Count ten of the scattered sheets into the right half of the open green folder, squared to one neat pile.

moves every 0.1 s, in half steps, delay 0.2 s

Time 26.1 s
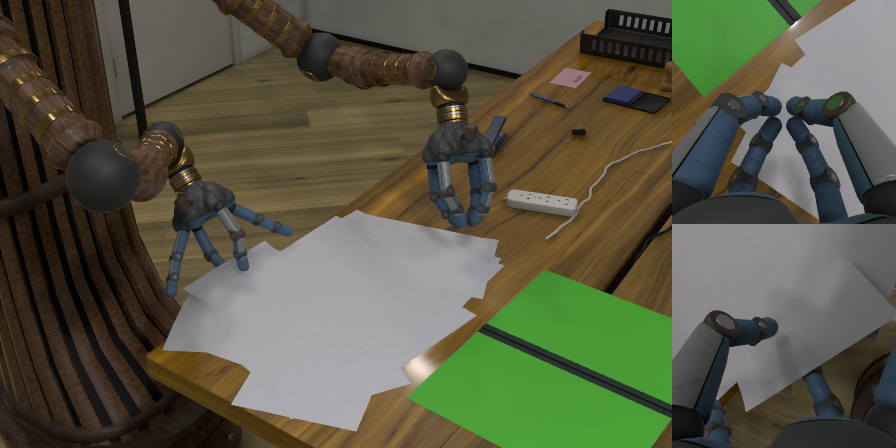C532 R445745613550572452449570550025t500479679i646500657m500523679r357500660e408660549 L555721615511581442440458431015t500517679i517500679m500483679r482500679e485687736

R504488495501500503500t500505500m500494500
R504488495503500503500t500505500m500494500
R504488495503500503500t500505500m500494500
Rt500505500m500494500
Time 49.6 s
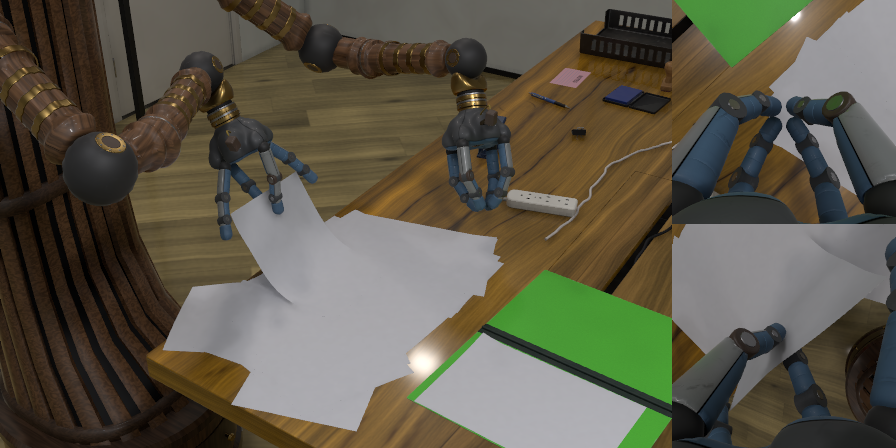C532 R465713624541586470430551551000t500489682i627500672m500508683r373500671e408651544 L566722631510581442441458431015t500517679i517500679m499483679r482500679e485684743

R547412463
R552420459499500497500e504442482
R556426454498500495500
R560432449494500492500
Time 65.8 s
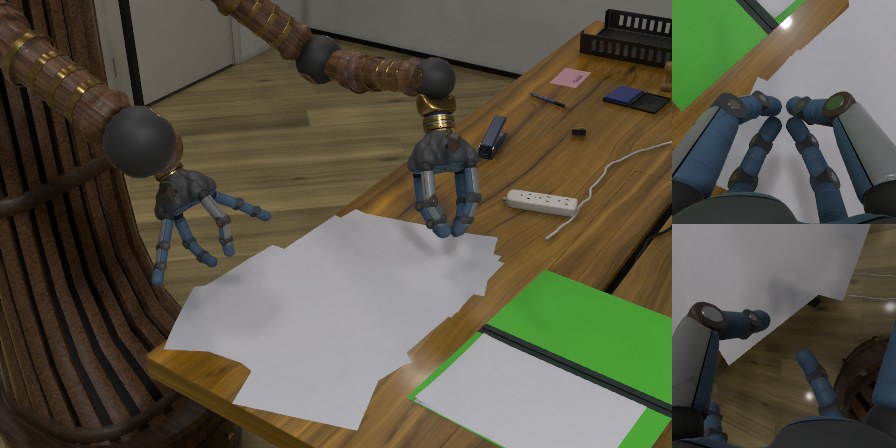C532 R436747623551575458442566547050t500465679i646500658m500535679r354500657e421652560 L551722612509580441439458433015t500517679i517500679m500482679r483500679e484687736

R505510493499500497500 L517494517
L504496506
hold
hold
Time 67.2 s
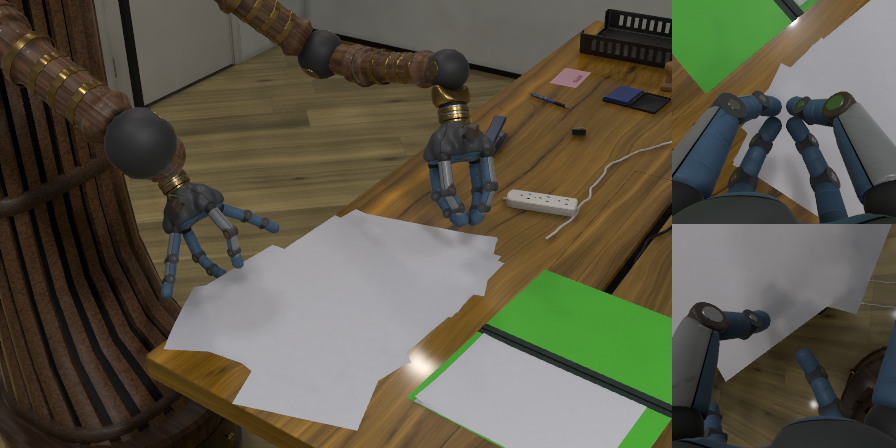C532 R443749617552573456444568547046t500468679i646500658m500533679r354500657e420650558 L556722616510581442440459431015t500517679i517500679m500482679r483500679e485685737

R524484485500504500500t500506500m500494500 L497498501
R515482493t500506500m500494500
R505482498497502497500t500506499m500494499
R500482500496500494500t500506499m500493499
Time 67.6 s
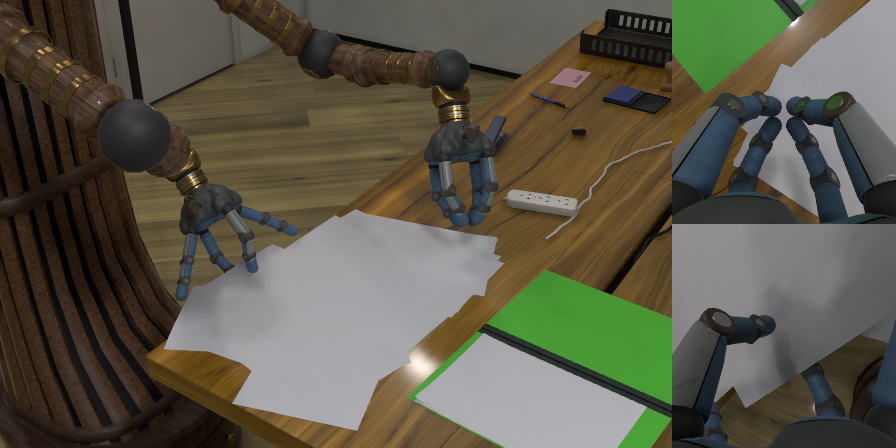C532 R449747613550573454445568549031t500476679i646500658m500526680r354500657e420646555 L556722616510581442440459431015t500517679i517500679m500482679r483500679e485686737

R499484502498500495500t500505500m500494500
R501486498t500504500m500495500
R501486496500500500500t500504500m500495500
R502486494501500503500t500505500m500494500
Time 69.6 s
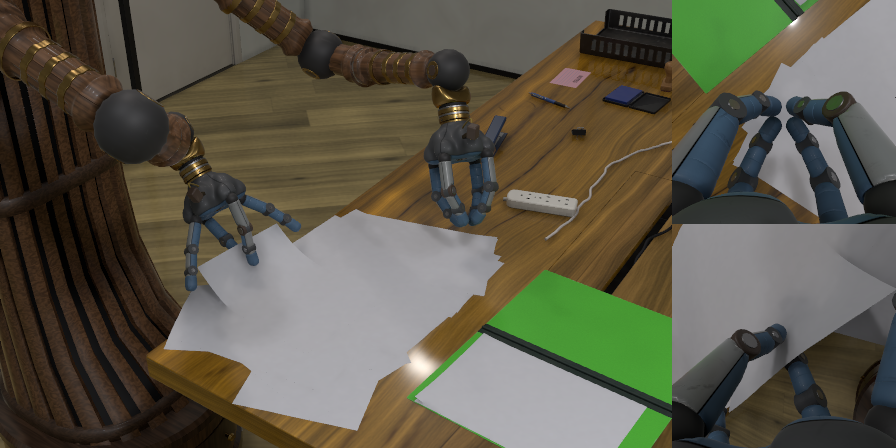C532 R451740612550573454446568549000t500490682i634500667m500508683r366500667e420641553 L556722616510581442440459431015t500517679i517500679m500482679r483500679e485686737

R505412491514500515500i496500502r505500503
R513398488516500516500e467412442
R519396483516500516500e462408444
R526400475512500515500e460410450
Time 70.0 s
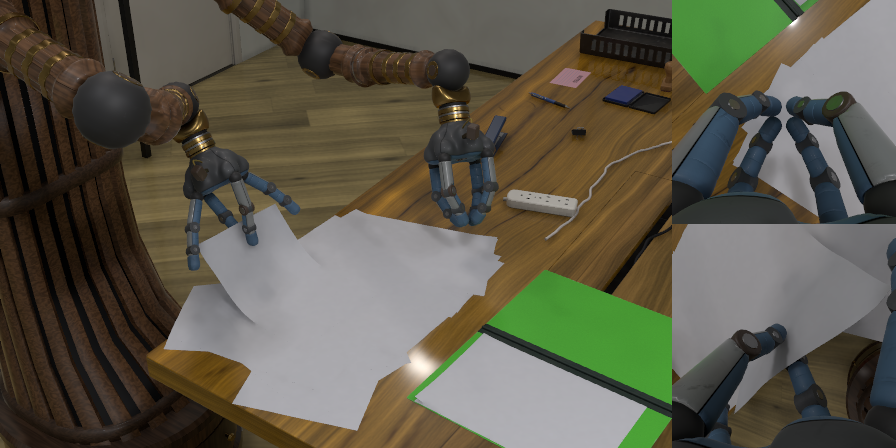C532 R452725611543581461440558555000t500490682i627500671m500508683r372500671e416631545 L556722616510581442440459431015t500517679i517500679m500482679r483500679e485686737

R530402470509500510500
R536406464506502506500
R542412460
R547418455500500500500
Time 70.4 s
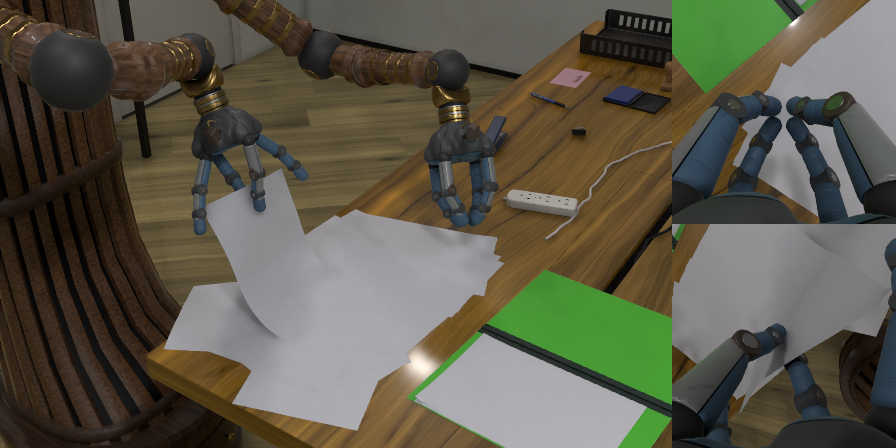C532 R459701604535588468435547560000t500490682i626500671m500507683r374500671e406608532 L556722616510581442440459431015t500517679i517500679m500482679r483500679e485686737

R553424453498498495500
R557432446494498492500e474454489
R560440443491498490500e478456490
R564450440489498488500e483468494
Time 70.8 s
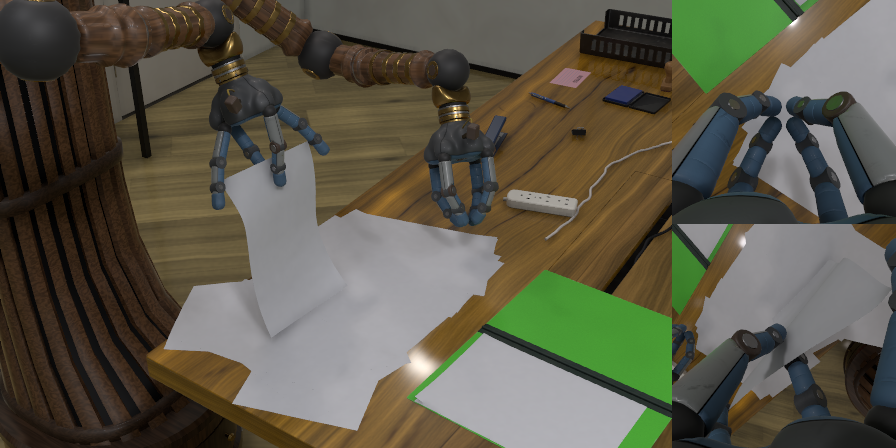C532 R471684594537587467435549558000t500490682i626500671m500507683r374500671e399596528 L556722616510581442440459431015t500517679i517500679m500482679r483500679e485686737

R566460438490498486500e485478495
R569470435490498486500
R572478432488498485500
R574486433486498485500
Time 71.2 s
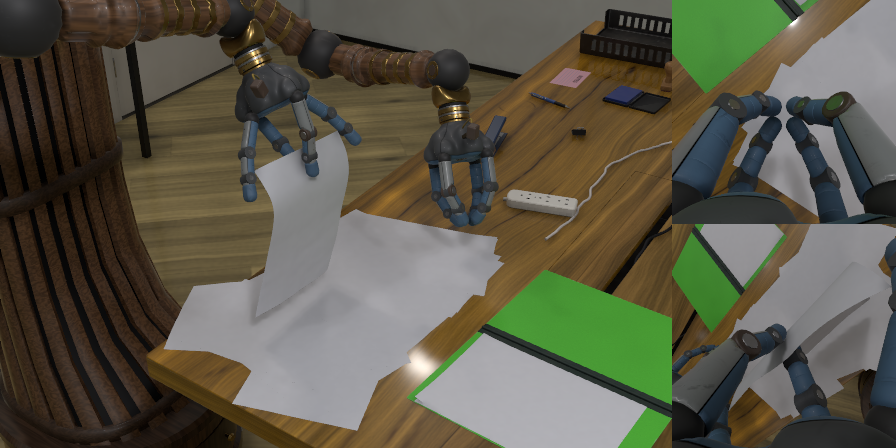C532 R485676582543582462438558554000t500490682i626500671m500508683r374500671e396590527 L556722616510581442440459431015t500517679i517500679m500482679r483500679e485686737

R576490433486498485500e506508502
R577492436489498483500e508512503
R577494436489498483500e511516504
R579498439488498485500e518520508
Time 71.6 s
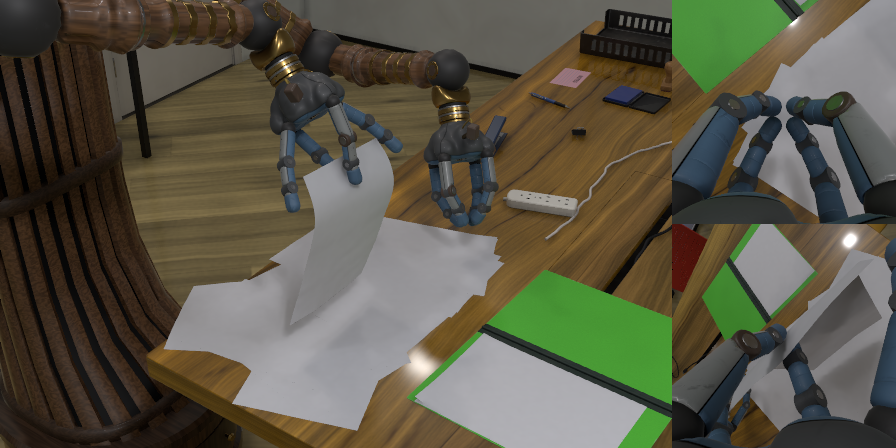C532 R505672565553572455445569547000t500491682i626500671m500508683r374500671e396590527 L556722616510581442440459431015t500517679i517500679m500482679r483500679e485686737

R580500441490500486500e520524509
R582498442490500486500e525528513
R580498441488498485500e525530513
R581502444488498485500e528534516
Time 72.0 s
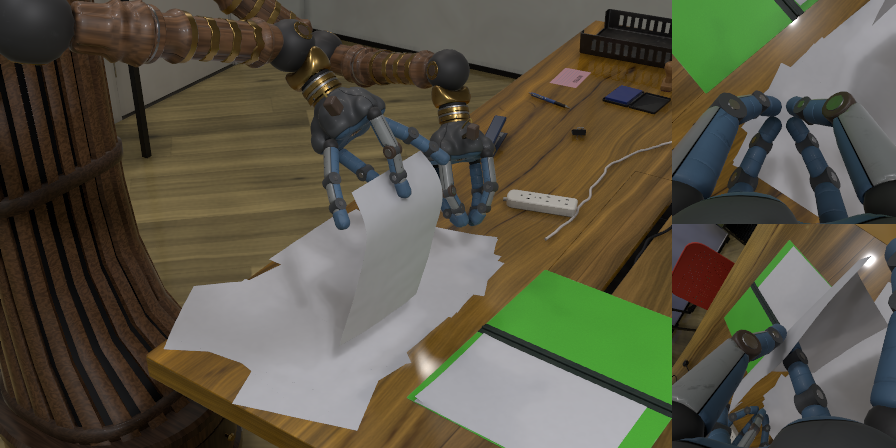C532 R521671553558564451451576542000t500491682i626500671m500508683r374500671e399593529 L556722616511581442440459431015t500517679i517500679m500482679r483500679e485686737

R582502442490500486500e534536523
R582502442490500486500e536538525
R582502442490498486500e534544525
R580500441492498487500e538540530
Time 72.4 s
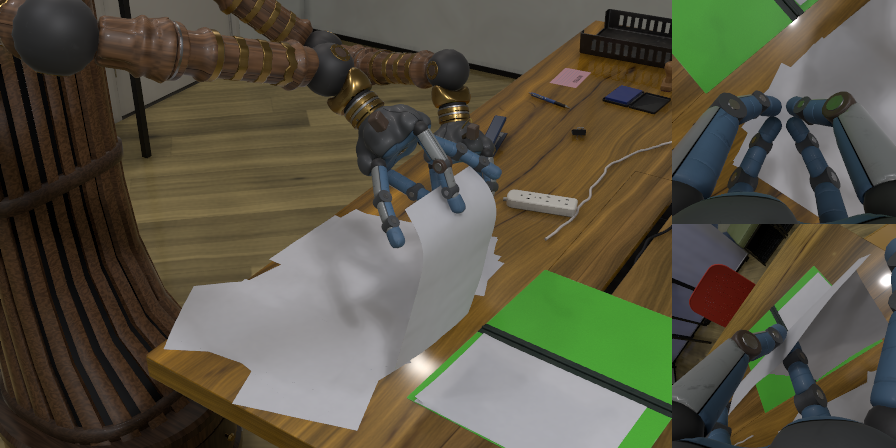C532 R543671537564554445459584534000t500491682i626500671m500508683r374500671e407600534 L556722616511581442440459431015t500517679i517500679m500482679r483500679e485686738

R578504440491500488500
R579504439491500488500
R578508440491498488500
R572510445493498489500
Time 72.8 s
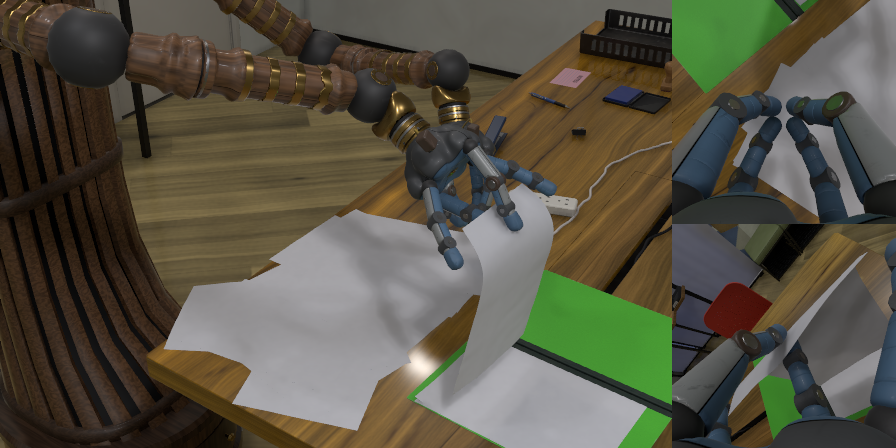C532 R562671523568545442465589529000t500491682i626500671m500508683r374500671e416608542 L556722616511581442440459431015t500517679i517500679m500482679r483500679e485686738

R564514450493498489500
R553522457493500491500
R538544469494500492500
R526560480496500492500
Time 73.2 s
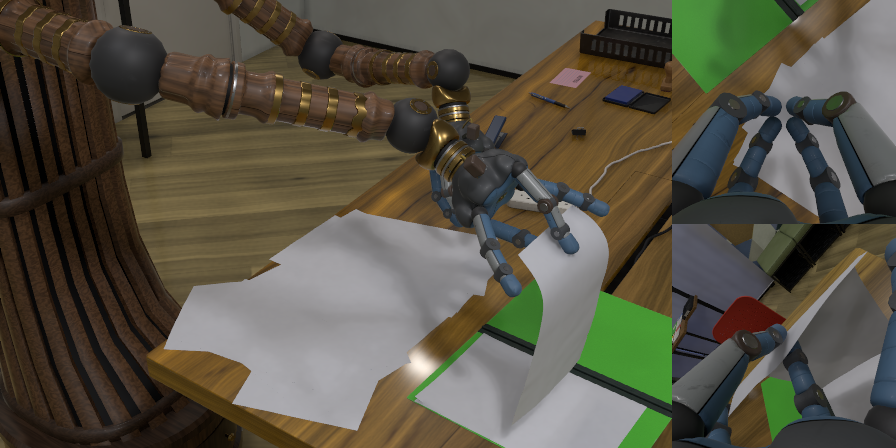C532 R577674511571538441471592524000t500491682i626500671m500508683r374500671e425619554 L556722616511581442440459431015t500517679i517500679m500482679r483500679e485686738

R495568502499500497500
R459568532501498503500e487520483
R437564546504500506500e470502458
R430558554509500510500
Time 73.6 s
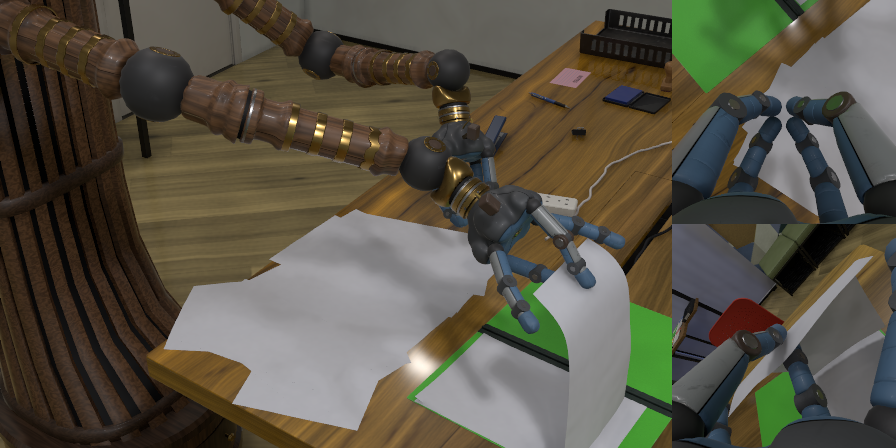C532 R579686510572536440472593523000t500491682i626500671m500508683r374500671e429628561 L557722617510581442440459431015t500517679i517500679m500482679r483500679e485686738

R428558560511500512500
R431560558512500515500
R434568555512500515500
R437570552512500515500
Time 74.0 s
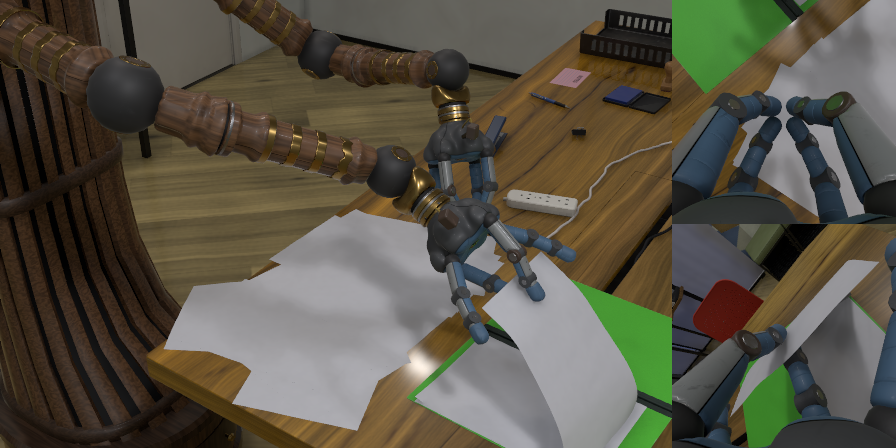C532 R564699522569544443466590528000t500491682i626500671m500508683r374500671e420627549 L556722616510581442440459431015t500517679i517500679m500482679r483500679e485686738

R447580543513500517500e496522501
R459590532515500518500e504528512
R475592523515500518500
R485588514514500515500
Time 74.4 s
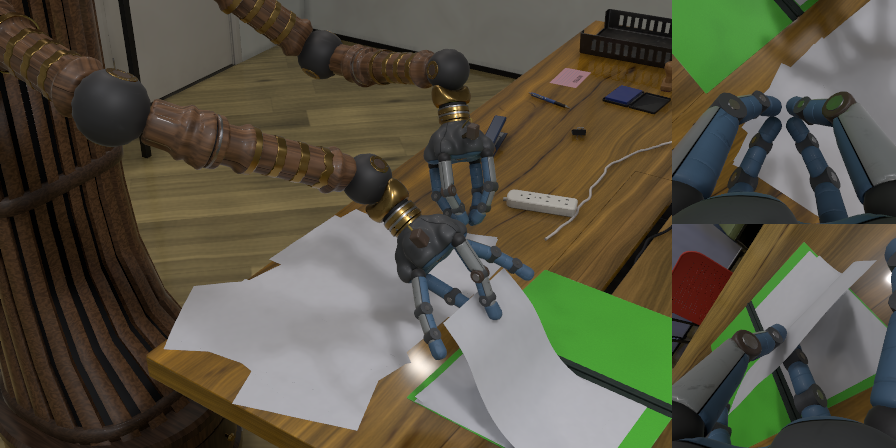C532 R551719532562559448455581537000t500491682i626500671m500508683r374500671e416631545 L556722617511581442440459431015t500517679i517500679m500482679r483500679e485686738

R492574506512500513500
R494560504509500510500
R496538501506500506500
R496522501502500505500
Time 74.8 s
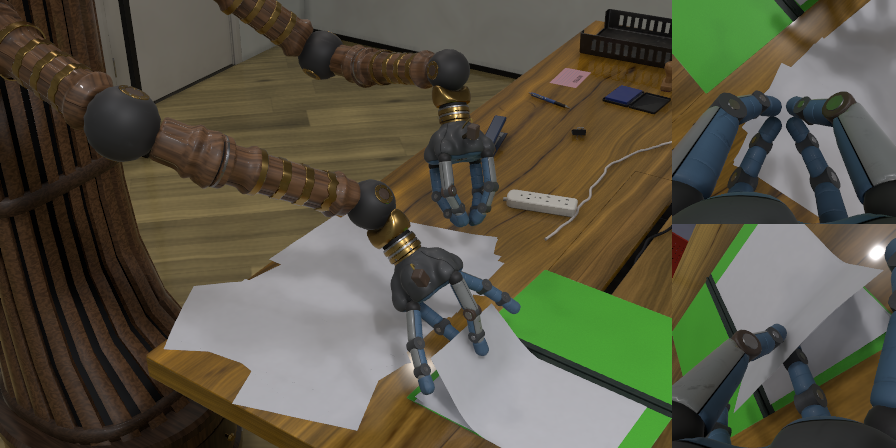C532 R550736534556569454447573544000t500491682i626500671m500508683r374500671e418639550 L556722616510581442440459431015t500517679i517500679m500482679r483500679e485686738

R496510501501500503500
hold
hold
hold
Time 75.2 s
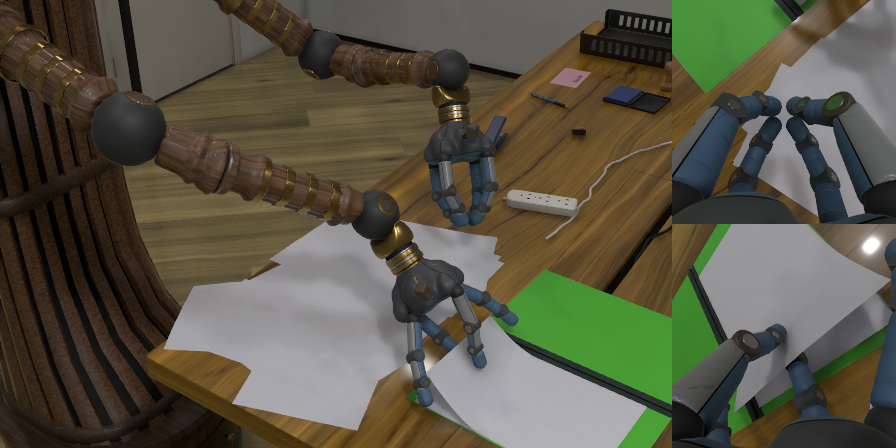C532 R549740534554571455446571545000t500491682i626500671m500508683r374500671e419641551 L556722616510581442440459431015t500517679i517500679m500482679r483500679e485686738

hold
hold
hold
R496496499
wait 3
Rt500509495i501500500m500489495 L494498500
R497496501t500501497i507500496m500497498r493500496 L490502499
R497494501t500489497i515500490m500512498r488500492 L486504497
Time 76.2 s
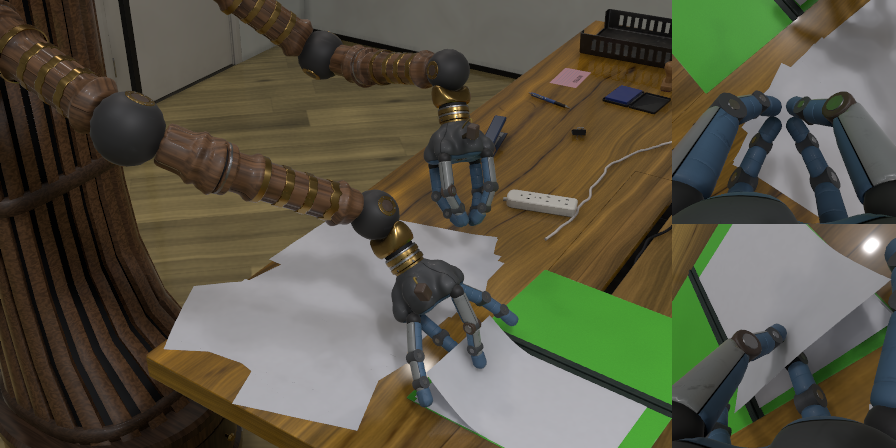C532 R549740534554571455446571545000t500491682i626500671m500508683r374500671e419641551 L556722616510581442440459431015t500517679i517500679m500482679r483500679e485686738

R495492502t500484498i517500487m500521499r486500490 L482506498
R487492506t500481500i513500490m500517495r488500491 L477508498
R478490515t500490500m500517498r492500494 L478508497
R462486529499500502500t500497499m500508499r494500496e493482485 L478510497
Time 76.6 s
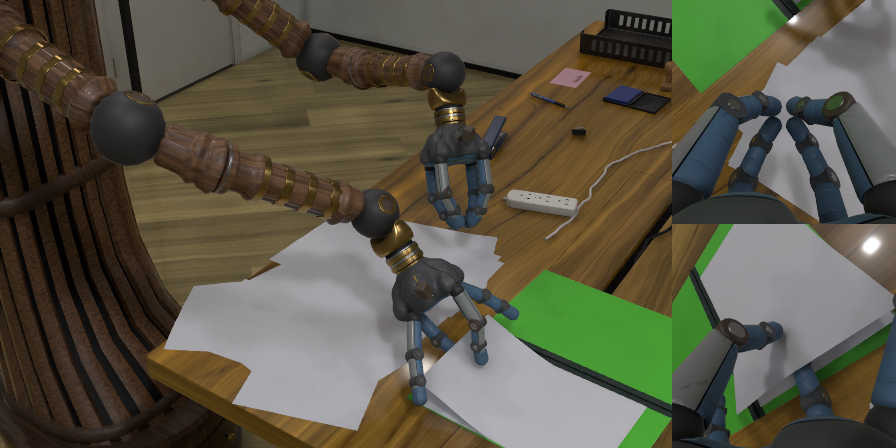C532 R549739535555571455446571545019t500478679i641500661m500517680r361500663e418640550 L553724616511581442440459431015t500517679i517500679m500482679r483500679e483688738

R448480541499502508500 L476510496
R435468547497504516500 L477510498
R426462553497504520500 L477510498
R419468550497504520500 L479510499
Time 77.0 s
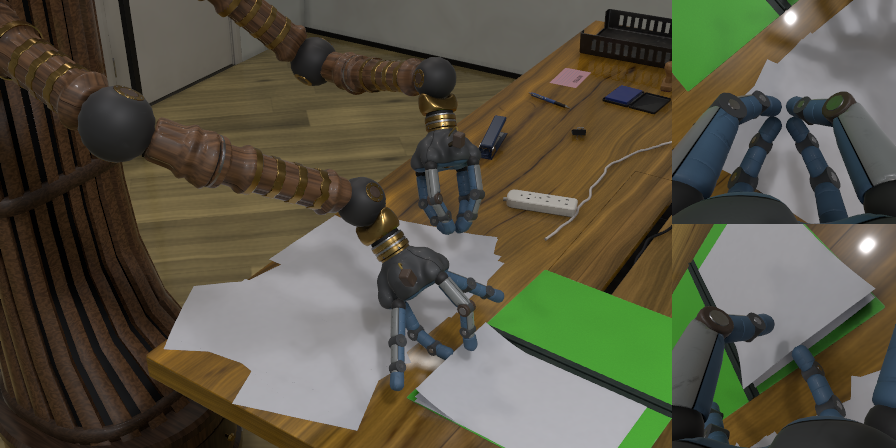C532 R542736540553571454444570545036t500472679i646500657m500527679r354500657e416636546 L550726616511581442440459431015t500517679i517500679m500482679r483500679e480690738

R413480550496504518500e497470490 L480510497e494506500
R411488549497504516500e498474493 L480512495499500502500e496506501
R410490551497504516500 L480514497
R408494550497504514500 L484516498
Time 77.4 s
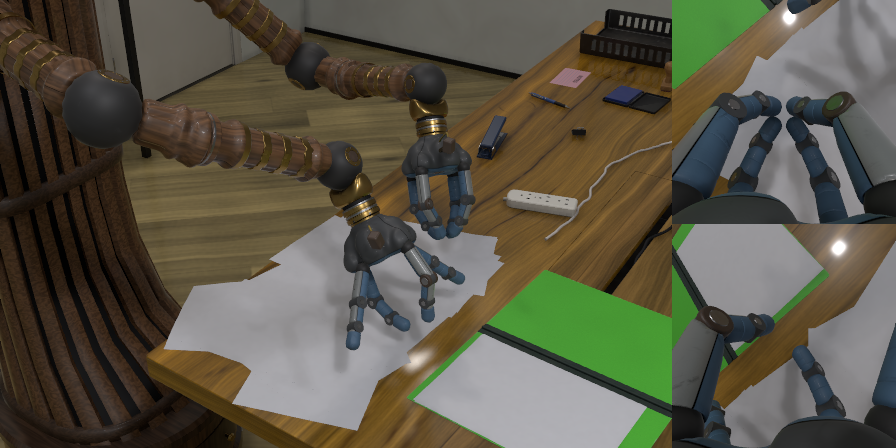C532 R524730552542576451437564544036t500472679i646500658m500528679r356500659e413628541 L545729615511581442440459431015t500517679i517500679m500482679r483500679e477693739

R408494550497504514500 L485516499
R409496549497504514500e499492497 L488518498
R408496550498504512500e502492501 L490520499
R408498550498504512500e503500503 L492520499
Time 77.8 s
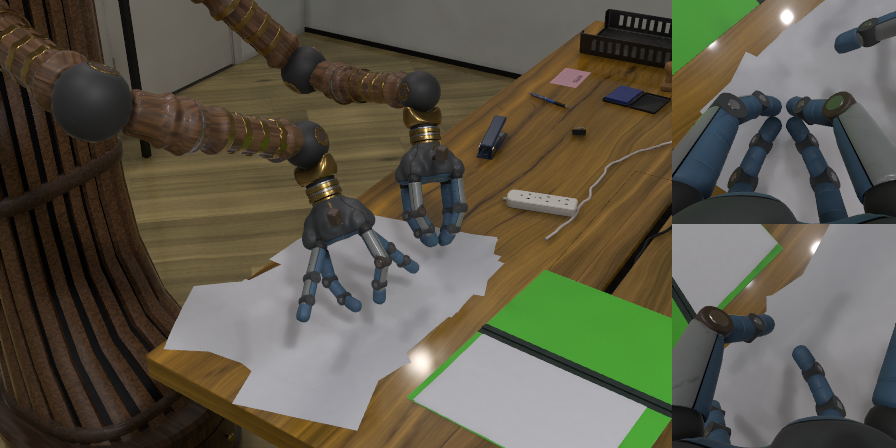C532 R504728563534579448432558544036t500472679i646500658m500528679r356500659e411625538 L542732615510581442441458431015t500517679i517500679m500482679r483500679e475695739

R408500550497504514500e503504503 L494520500
R408502550497504514500e506506506 L496520501
R410506551497504514500 L496520499
R416512547498504512500 L496520499
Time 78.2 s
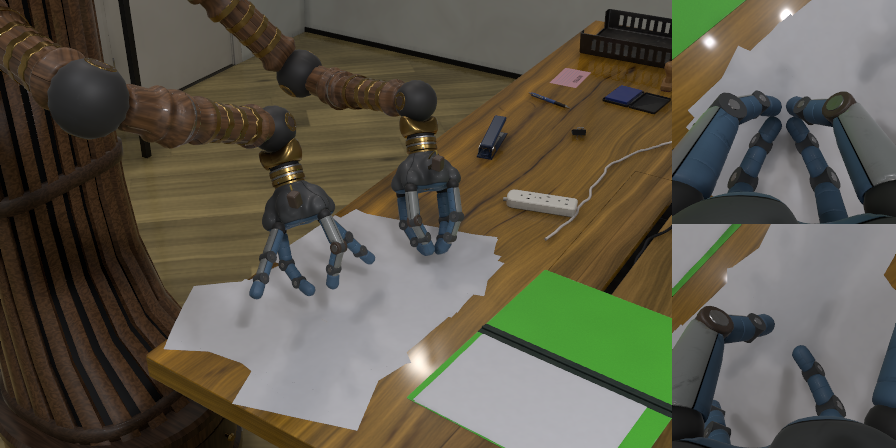C532 R485728574526580446428554545036t500472679i646500658m500528679r356500659e411623538 L541737615510581442441458431015t500517679i517500679m500482679r483500679e472698738

R427522540499504510500 L498518499
R451534525499502508500 L497516501
R475540512 L497512501
R488532504 L498508499
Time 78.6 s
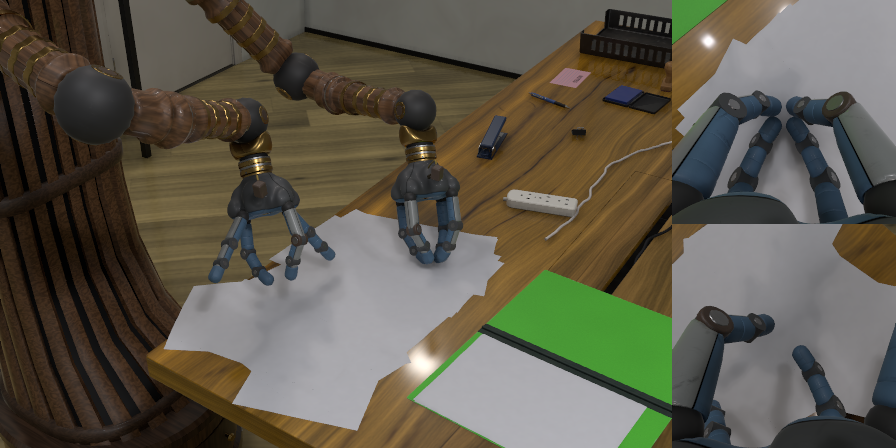C532 R467731584519581445425549546036t500472679i646500658m500528679r356500659e412627539 L541742615510581442441458431015t500517679i517500679m500482679r483500679e470699738

R496522501 L498504499
hold
Lr499498501
R498500499r497500497 Lm498498501
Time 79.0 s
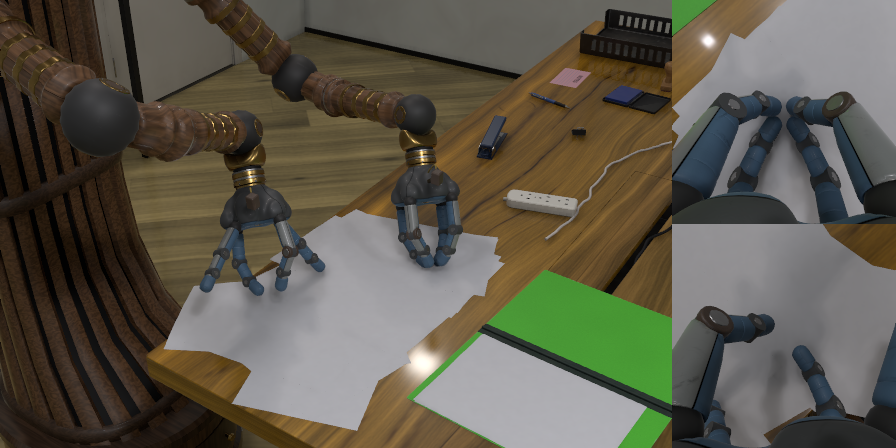C532 R464738586517581445425547546036t500472679i646500658m500528679r356500659e412633541 L541744615510581442441458431014t500517679i517500679m501484678r484501678e470700738

Lr498497501
R496500501t500497500m500503500r496500496
R489500500497498501500t500493500m500507500r495500495 Lm497497501
R480500503499496502500t500494500r495501494
R470500507500492500500r495501494 Lm497497502r497496501
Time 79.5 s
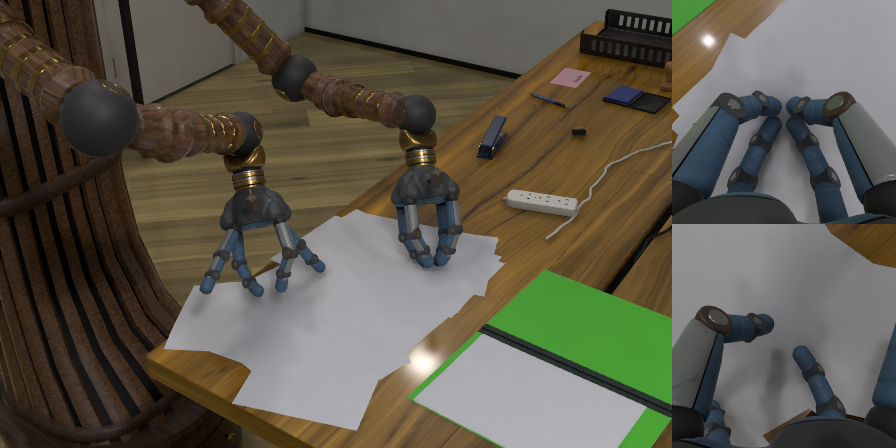C532 R463738586517582445425547546039t500470679i646500658m500529679r356499659e412633541 L541744615510581442441458431014t500517679i517500679m501484678r484501678e470700738

R464500506498488499500r497501495 Lm497497502
R459498507499488502500r496501495e494490492 Lm496497502
R459498507499490502500r496502495e496492494 Lr497496502
R466500507500492500500r496501494e497496497
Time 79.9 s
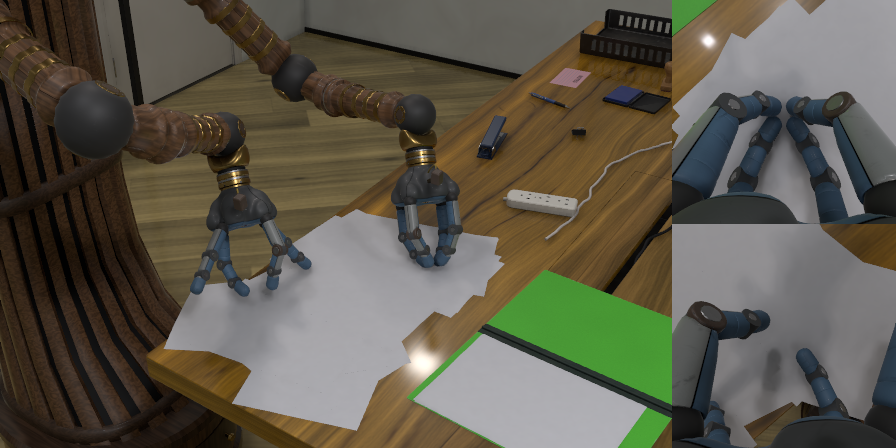C532 R456738588522582446421547540050t500465679i646500658m500535679r355499659e411632539 L541744615510581442441458431014t500517679i517500679m501484678r483501678e470700738

R476500507500492500500r497501496e497498497 Lm496496502
R487500502r496500495
Rr496500495 Lr497495501
Rr495500494
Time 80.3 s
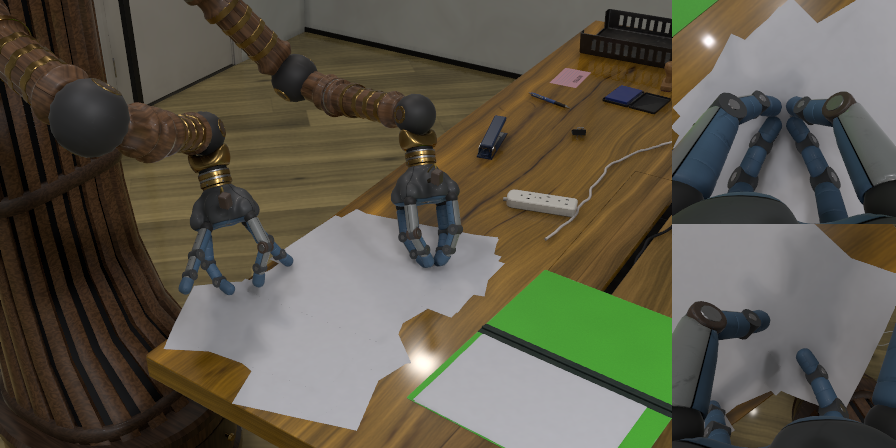C532 R451738589525582448419547536050t500465679i646500658m500535679r356500659e410631538 L541744615510581442441458431014t500517679i517500679m500483679r483501679e470700738

Rr495501493
Rr494501492
Rr493501490
R500500500r492501489 Lm496496502
R500502500r491500488 Lr498495502
Rr491500488
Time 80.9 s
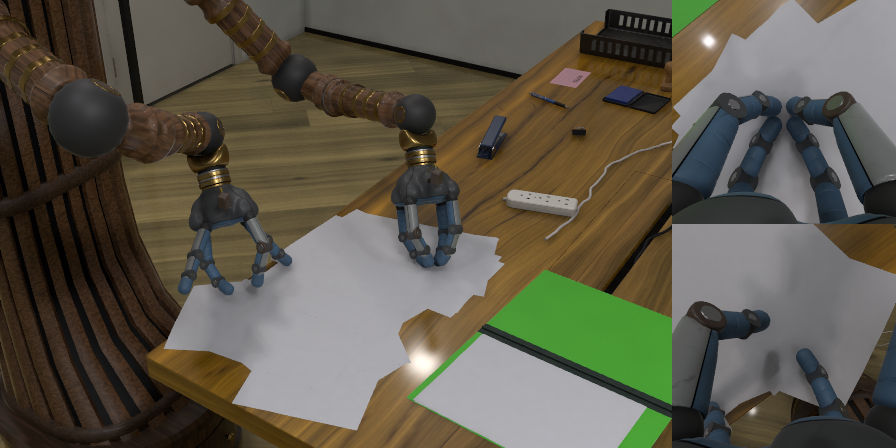C532 R451738589524582448419547536050t500465679i646500658m500535679r354500657e410631538 L541744615510581442441458431014t500517679i517500679m500483679r483500679e470700737

Rr492500488
Rr497500496 Lm496496502
Rr503500503 Lr497495501
R500490500r505500505
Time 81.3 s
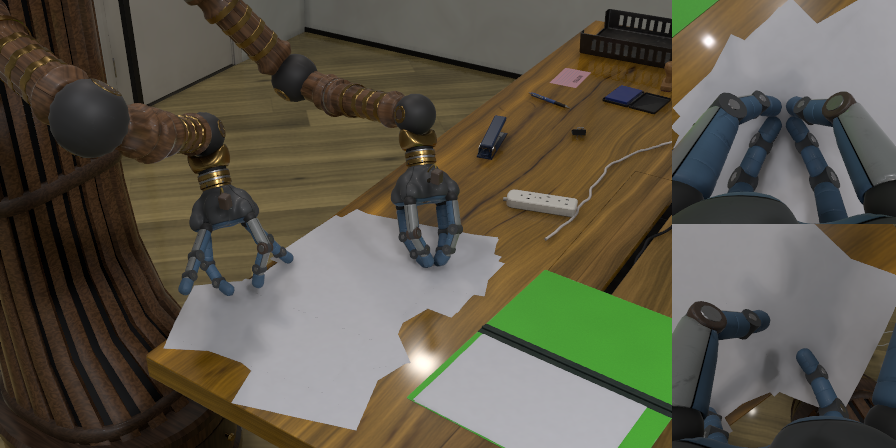C532 R451739589524582447419547535050t500465679i646500658m500535679r348500652e410631538 L541744615510581442441458431015t500517679i517500679m500483679r483500679e470700738

R500476500r504500504
R513462494 Lm495496502
R539454484r498500498 Lr497495501
R565460478500498500500
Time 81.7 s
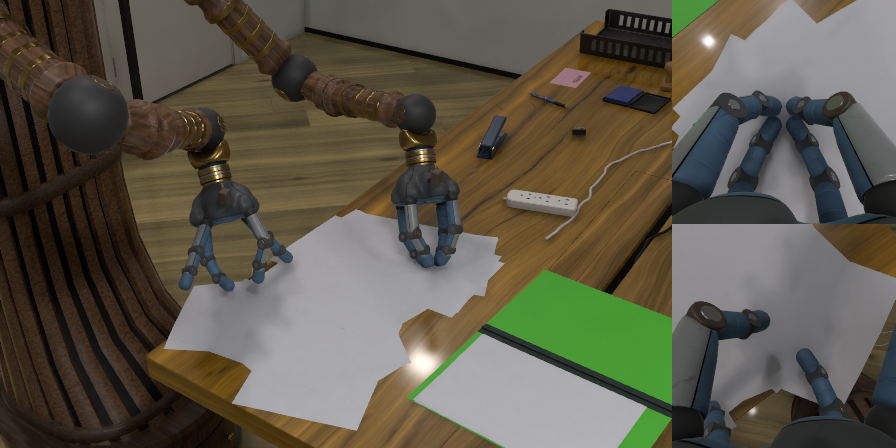C532 R452734589524581447419547535050t500465679i646500658m500535679r356500659e410628537 L541744615510581442441458431015t500517679i517500679m500483679r483500679e470700738

R579476473
R584488472500498500500
R586494471500496500500
R587496469e513488511
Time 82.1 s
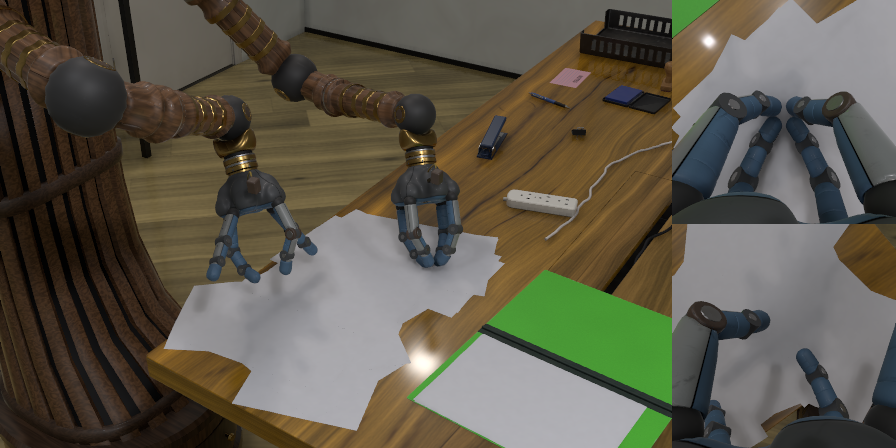C532 R467728584524582448419547535050t500465679i646500658m500535679r356500659e410623537 L541744615510581442441458431014t500517679i517500679m500483679r483500679e470700738

R587498469501496498500e514492513
R588502472e519500519 Lm496495501
R586508471
R572522475499498497500
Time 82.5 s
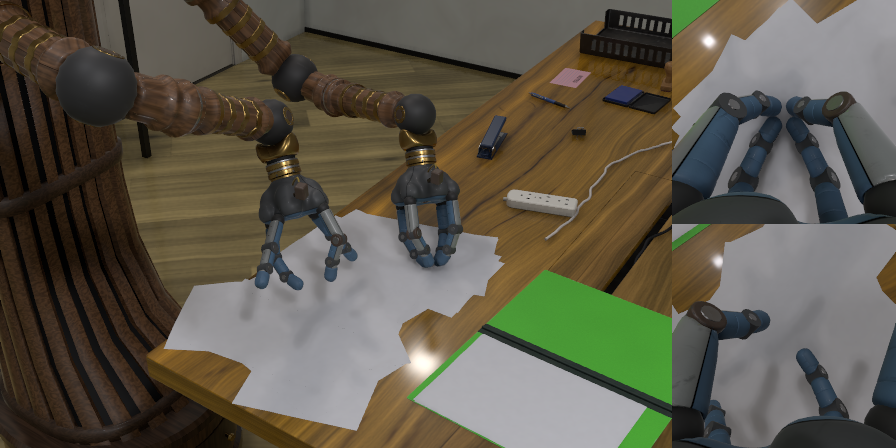C532 R489728576525582448417546533050t500465679i646500658m500535679r356500660e415620541 L541744615510581442441458431015t500517679i517500679m500483679r483500679e470700738

R551538482499496497500 L498502499
R527542488 Le506494500
R508534496 Lm496496502
R497522501 Lm496497502
